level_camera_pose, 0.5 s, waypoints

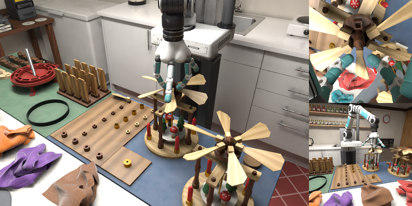R 51 408 690, 1 100 -4, 44 -4 -90, 158, tips 0 -118 127, 112 -36 129, 12 16 146, -72 99 125, -19 -6 147. Base. Camera 1509, -1 57 82, 100 2 0
R513602423501600496544496410158t500500500i500500500m500500500r500500500l500500500 B500500500

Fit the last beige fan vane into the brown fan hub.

R502595438501600497504497400158m500499501
